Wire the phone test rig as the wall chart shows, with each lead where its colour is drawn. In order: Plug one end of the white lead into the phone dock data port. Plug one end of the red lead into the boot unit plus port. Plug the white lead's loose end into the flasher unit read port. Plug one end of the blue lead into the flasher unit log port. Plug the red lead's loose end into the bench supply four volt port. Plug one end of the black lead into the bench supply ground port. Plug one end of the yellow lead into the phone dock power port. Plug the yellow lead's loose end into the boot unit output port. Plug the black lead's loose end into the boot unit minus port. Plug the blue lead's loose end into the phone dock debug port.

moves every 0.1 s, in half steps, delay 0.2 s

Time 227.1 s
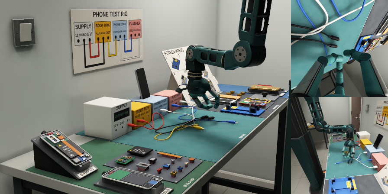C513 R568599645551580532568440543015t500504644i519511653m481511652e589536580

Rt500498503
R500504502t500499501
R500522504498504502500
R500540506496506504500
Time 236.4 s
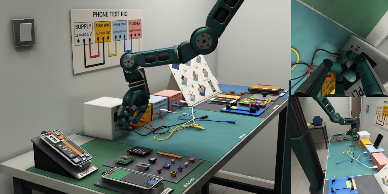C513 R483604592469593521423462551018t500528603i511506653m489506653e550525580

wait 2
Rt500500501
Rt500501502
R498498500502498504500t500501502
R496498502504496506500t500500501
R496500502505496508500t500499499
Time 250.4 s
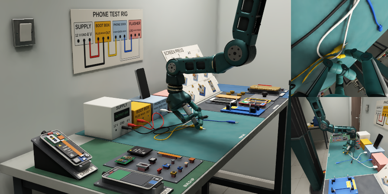C513 R549610613554581477574441468035t500530606i521512652m479512652e582535583

R500500500
Ri491495500m509495500
Ri487492498m513492498
Ri486492497m514492497
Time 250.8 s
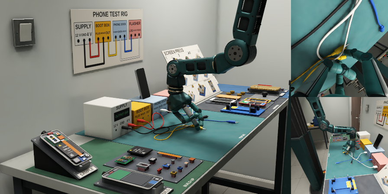C513 R549611613554581477575441468035t500529607i521512652m479512652e582535583

Ri485491495m515491495
Ri484491494m516491494
Ri483490492m517490492
hold
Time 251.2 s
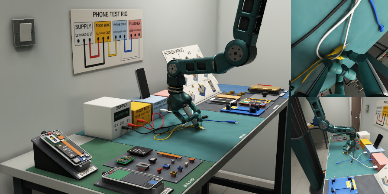C513 R549611613554581477575441468021t500530606i512507653m488507653e582535583

hold
hold
hold
R504484500500496498500
R506464500500490498500
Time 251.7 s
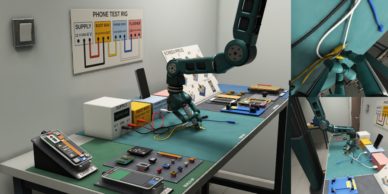C513 R549610613554581477574441468020t500530606i511506654m489507654e582535583

R506450506498478498500
R507448514498464496500
R508458521500450496500
R506472528500440496500
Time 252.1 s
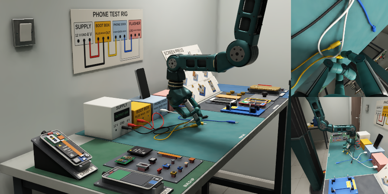C513 R550604613557580481576440475020t500530606i511506654m489506654e584536581

R506478532500436496500
R504478532500434498500
R504478530500434498500
R504480528500434498500
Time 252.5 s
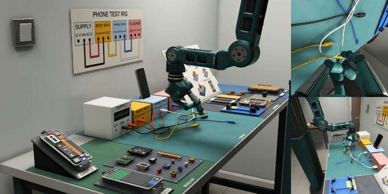C513 R552597619561579506578438507020t500530606i511506654m489506654e585536580

R502480526502436498500
R498480524502436498500
R496480522502434498500
R489480519502434498500
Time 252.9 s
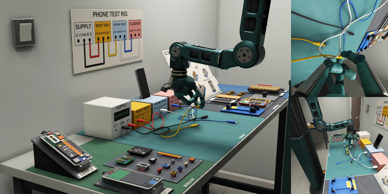C513 R552592626552578534566438543020t500530606i511506654m489506654e589536577

R485482513502436498500
R479486512500436498500
R475492508500434498500
R472500506502434500500
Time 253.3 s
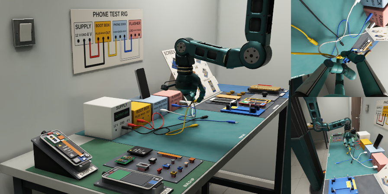C513 R549588631531577556538436567020t500529607i511506654m489506654e593537574

R470508504502436500500
R468512504500436500500
R466516503500434500500
R464522503500434500500
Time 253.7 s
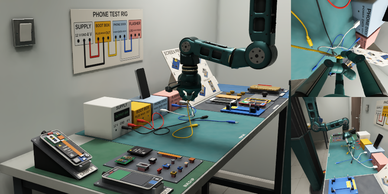C513 R543588632502576564502436576020t500530606i511506654m489506654e597536572

R462526503500434500500
R460526503500434500500
R460528503500436500500
R460530503500440500500
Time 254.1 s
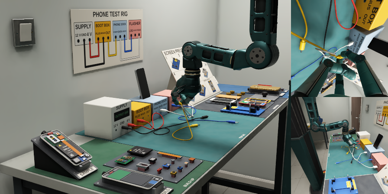C513 R535592633472577558466436569020t500530606i511506654m489506654e597536571

R461536509500454500500
R463540513500468500500
R469538514500484500500
R475532514
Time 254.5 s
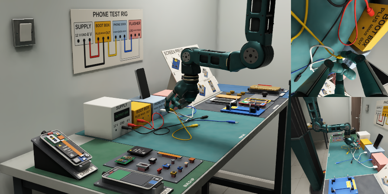C513 R526599633451577541441436549020t500530606i511506654m489506654e593537575

R486520507
hold
hold
R500498500
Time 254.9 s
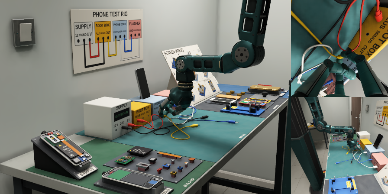C513 R520606636448577538438436545020t500530606i511506654m489506654e588536579

hold
hold
R503496512500494502500
R506492522502490504500
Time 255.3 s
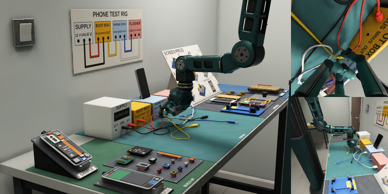C513 R520606636448577538438436545020t500529607i511506654m489506654e588536579

R508492525504490506500
R506492524504492504500
R499494518502494502500
R493498513
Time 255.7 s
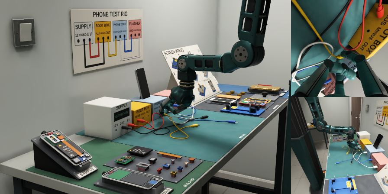C513 R521605639444575536437433541020t500530606i511506654m489506654e588536580

R490500507
R488500507
R488500507
R488500507
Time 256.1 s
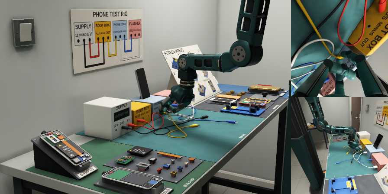C513 R520604642442574535437433538020t500530606i511506654m489506654e586536582

hold
hold
hold
R488498507
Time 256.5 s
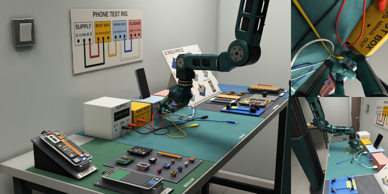C513 R519604643443574535437433538020t500530606i511506654m489506654e585536583

R485498511
R483498511
R481496511
R483496511
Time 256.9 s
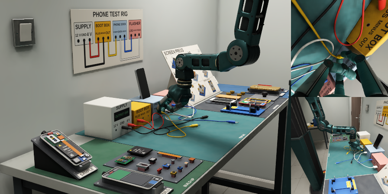C513 R518604643443574535436433539020t500530606i511506654m489506654e584536584

hold
R489500509
R492500507
R494500504
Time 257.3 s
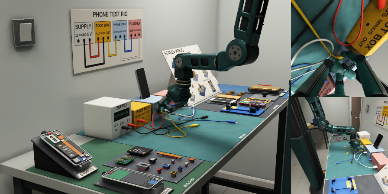C513 R517604644443575535436433539019t500529607i511506654m490506653e583535584

hold
R492500507
hold
hold
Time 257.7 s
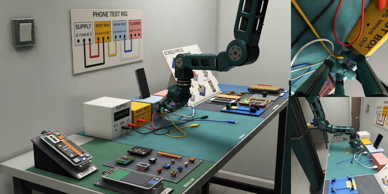C513 R518604644443574535437433539020t500530606i511506654m489506654e584536584

R489498509
R483498511
R479498514
R477496516
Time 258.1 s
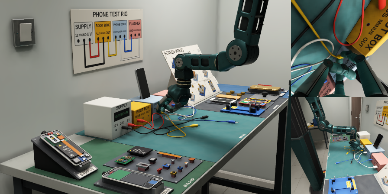C513 R517604644443574535436433539019t500530606i511506654m490506653e584535584

R477496516
hold
R489498509
R492498505
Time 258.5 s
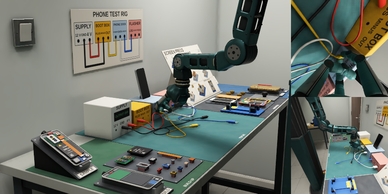C513 R516604644443575535436434539019t500530606i511506654m490506653e582535585

R496500502
R500500500
hold
hold
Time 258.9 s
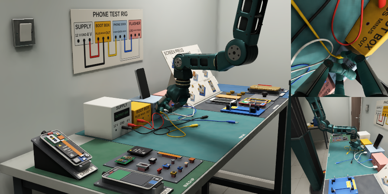C513 R517604644443574535437433538020t500530606i511506654m489506654e583535585

hold
Ri501501499m498501499
Rt500500499i510506499m490506499
Ri510506499m490506499
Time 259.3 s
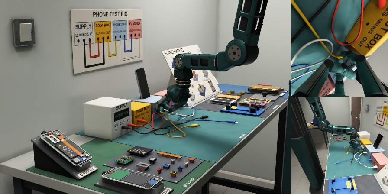C513 R517604644443574535437433538020t500529607i511506654m489506654e583535584

Ri511507499m488507499
Ri505503500m495503500
Rt500500501i501500500m500500501
Ri498499500m502499500
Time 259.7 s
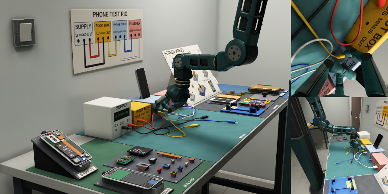C513 R516604644442574535437433538037t500530606i522513653m478513652e583535584

Rm502499500
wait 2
R510480495
R521460486500502500500
R530452478500516500500
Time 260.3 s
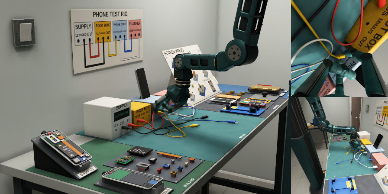C513 R516604644443574535437433538035t500530606i521512653m479512653e583535584

R534454471500534502500
R532468467500550502500
R525484466500560500500
R522494468500564500500
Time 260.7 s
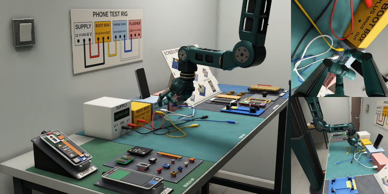C513 R522595640447574542442432546035t500530607i521512653m479512653e590536578

R522498472502566500500
R524500474502566500500
R522500472500566502500
R522502474500568502500
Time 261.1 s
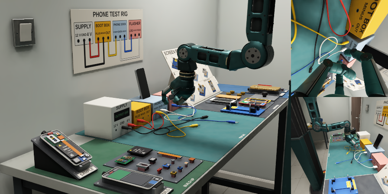C513 R528592634471573562468432566035t500530606i521512653m479512653e594537574

R522504476500568500500
R522506476500566500500
R522508478500566500500
R522510478500566500500
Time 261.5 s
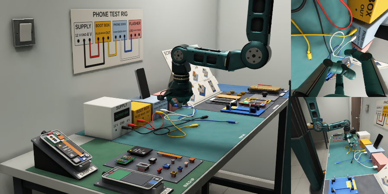C513 R534593629504573569503431573035t500530607i521512653m479512653e592537575

R523510480500568500500
R523512480500568500500
R525514482500566500500
R523516484500562500500
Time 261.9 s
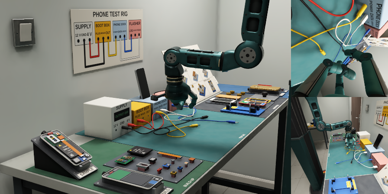C513 R540595624535572559537431562035t500530606i521512653m479512653e587536577

R523516486500558500500
R517510489500546500500
R513508491500532500500
R508504495500518500500
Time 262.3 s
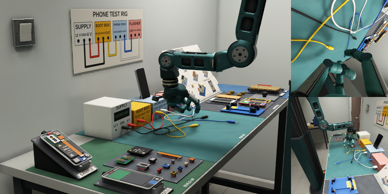C513 R545598620558572537560431539035t500529607i521512653m479512653e582536579

hold
hold
hold
Rt500496511
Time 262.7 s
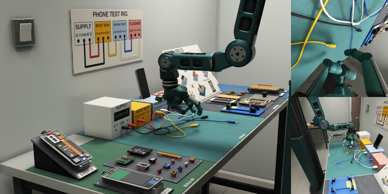C513 R547599618564572528566431529035t500530606i521512653m479512653e581536580

Rt500483529
Rt500477532
Rt500481523
Rt500489511
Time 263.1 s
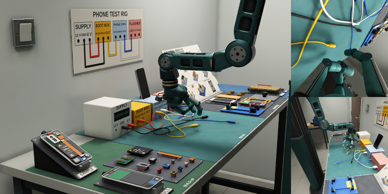C513 R547599618564572528566431529031t500524620i521512653m479512653e581536580

Rt500494506
Rt500498502
Rt500502496
Rt500503496
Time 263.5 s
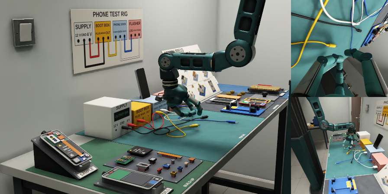C513 R547599618564572528566431529018t500504645i521512653m479512653e581536580

Rt500502496
Rt500502497
hold
R500504500
R498522504502506500500t500500499
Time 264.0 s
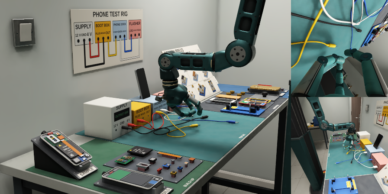C513 R547599618564572528566431529020t500507640i521512653m479512653e581536580

R496540506502512500500
R496546506500512500500
R498544504
R500536502500502500500
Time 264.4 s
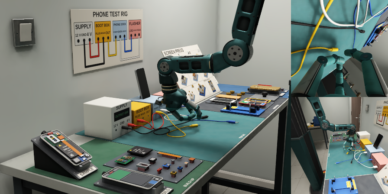C513 R547605619565571525567430525020t500507638i521512653m479512653e579535581

R502526500t500500501
R502514500t500500499
Rt500499497
Rt500495499
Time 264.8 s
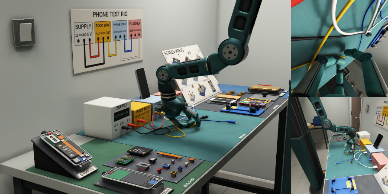C513 R546611620566571524567430524022t500510637i521512653m479512653e576534583

R504504500t500493500
Rt500493500
Rt500493503i489494501m511494501
Rt500494504i486492498m514492498
